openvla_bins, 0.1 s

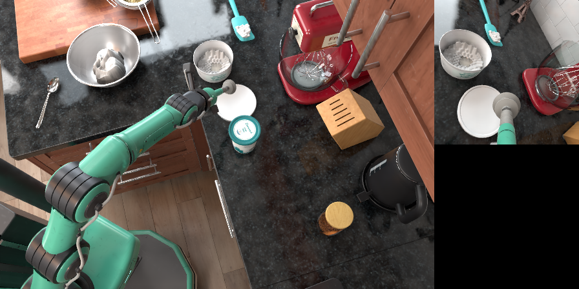R 37 -171 1167, 46 -33 83, 82 -20 -53, 40. Camera 1184, -5 -36 -93

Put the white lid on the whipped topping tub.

128 129 132 126 126 129 255
